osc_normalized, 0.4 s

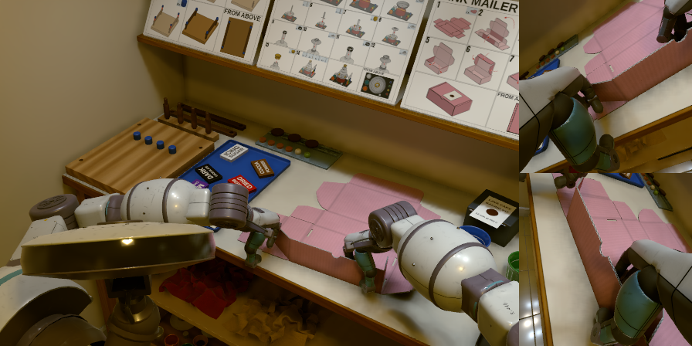R 765 -125 826, -10 -12 -99, 67 72 -15, 26, tips 24 26 133, 25 90 135, 8 54 93. L 692 106 851, -1 -1 -100, -100 -7 1, 26, tips 24 -26 133, 25 -90 135, 8 -54 93. Base. Camera -222 -468 1852, 69 44 -57, 54 -84 0

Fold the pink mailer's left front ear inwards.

[0.000, 0.000, 0.000, 0.000, 0.000, 0.000, 0.51, 0.000, 0.000, 0.000, 0.000, 0.000, 0.000, 0.000, 0.000, 0.000, 0.215, -0.182, 0.064, 0.000, 0.000, 0.000, 0.56, 0.000, 0.000, 0.000, 0.000, 0.000, 0.000, 0.000, 0.000, 0.000, 0.000, 0.000, 0.000]
